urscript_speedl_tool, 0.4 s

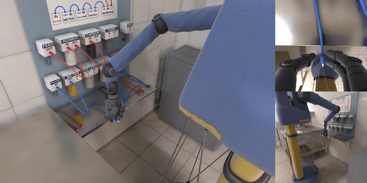R -116 875 918, 4 100 -4, 71 0 70, 28, tips 0 -26 177, 15 24 178, -15 24 178. Base. Camera 1644, 3 57 82, 100 -4 0

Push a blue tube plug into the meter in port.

speedl(in_tool([0.002, 0.012, 0.005, -0.04, -0.20, -0.29]), a=5)
rq_move(225)
set_thumb([0.000, 0.013, 0.000])
set_index([0.000, -0.013, 0.000])
set_middle([0.000, -0.014, -0.001])
set_base([0.000, 0.000, 0.000])
